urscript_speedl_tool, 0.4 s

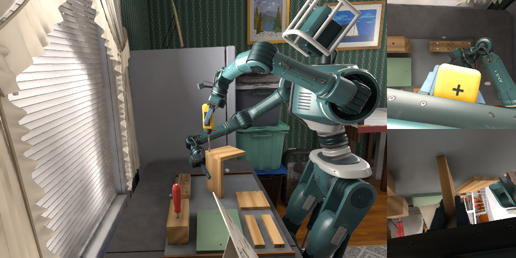R 59 517 1216, 41 59 -70, 86 0 51, 15. L 52 254 1222, -39 92 10, 24 0 97, 42. Base. Camera 1351, -1 23 97, 100 4 0

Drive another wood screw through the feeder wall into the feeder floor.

speedl(in_tool([0.000, 0.000, 0.000, 0.00, 0.00, 0.00]), a=5) # right
rq_move(255) # right
speedl(in_tool([-0.002, 0.000, 0.004, 0.00, 0.00, 0.00]), a=5) # left
rq_move(181) # left
set_base([0.000, 0.000, 0.000])
